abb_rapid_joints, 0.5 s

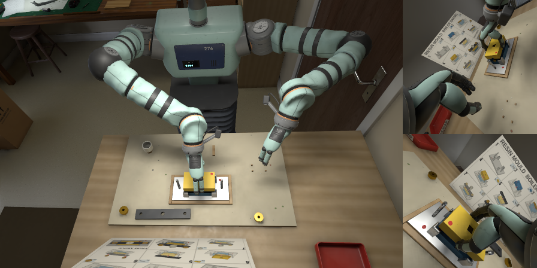R joints 120 33 -111 92 90 -64 112, 568 2 960, 0 -1 -100, 100 1 0, 49, tips 12 10 105, 20 72 105, 5 72 105. L joints 89 82 -70 114 103 -65 45, 519 212 1031, 0 0 -100, -86 50 0, 26, tips 12 -20 104, 20 -58 105, 6 -58 106. Torso joints 221. Base. Camera 907 63 1683, -59 -7 -81, -2 100 -7
T_ROB_R: MoveAbsJ [120.5,32.9,-110.5,92.5,90.1,-64.1,112.2], vmax, fine, tool0;
T_ROB_R: g_MoveTo 49.4;
T_ROB_R: Set_thumb [12.2,10.4,104.5];
T_ROB_R: Set_index [19.5,72.4,105.1];
T_ROB_R: Set_middle [4.8,72.4,105.0];
T_ROB_L: MoveAbsJ [88.9,81.7,-69.7,114.2,103.0,-64.6,45.3], vmax, fine, tool0;
T_ROB_L: g_MoveTo 25.5;
T_ROB_L: Set_thumb [12.4,-20.2,104.0];
T_ROB_L: Set_index [19.8,-58.4,105.3];
T_ROB_L: Set_middle [5.7,-58.2,105.5];
Set_torso [221.3];
Set_base [0.0,0.0,0.0];

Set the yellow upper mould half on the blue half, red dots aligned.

T_ROB_R: MoveAbsJ [119.5,32.8,-110.6,92.5,88.9,-63.3,112.9], vmax, fine, tool0;
T_ROB_R: g_MoveTo 34.8;
T_ROB_R: Set_thumb [15.9,51.4,89.7];
T_ROB_R: Set_index [18.0,48.4,101.1];
T_ROB_R: Set_middle [4.4,50.5,99.1];
T_ROB_L: g_MoveTo 25.8;
T_ROB_L: Set_thumb [12.5,-20.1,104.0];
T_ROB_L: Set_middle [5.7,-58.2,105.6];
Set_base [0.0,0.1,0.0];
